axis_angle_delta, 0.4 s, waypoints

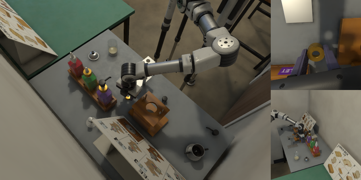R 713 64 37, 0 0 -100, -16 99 0, 35. Base. Camera 1008 329 899, -36 -27 -89, -69 72 6

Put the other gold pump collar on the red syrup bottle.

position: -1.4 0.0 10.0; rotation: 0.00 -0.01 1.00 13.4; gripper: 0.0
base: 0.0 0.0 0.0
